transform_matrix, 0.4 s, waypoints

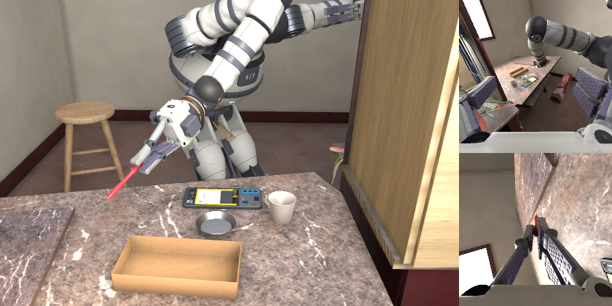R 332 -566 104, 17 -91 -39, 4 40 -92, 6. L 348 88 327, -5 -100 -7, -99 6 -16, 120. Camera 972 -960 461, -65 64 -42, 70 71 1
right matrix: -0.985 0.035 0.167 0.332 -0.139 0.400 -0.906 -0.566 -0.099 -0.916 -0.389 0.104; gripper: 0.006
left matrix: -0.159 -0.986 -0.053 0.348 -0.060 0.063 -0.996 0.088 0.985 -0.155 -0.069 0.327; gripper: 0.120

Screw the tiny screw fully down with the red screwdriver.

right matrix: -0.999 -0.016 0.044 0.348 -0.044 0.658 -0.752 -0.554 -0.017 -0.753 -0.658 0.124; gripper: 0.007
left matrix: -0.159 -0.986 -0.052 0.348 -0.061 0.062 -0.996 0.088 0.985 -0.155 -0.070 0.327
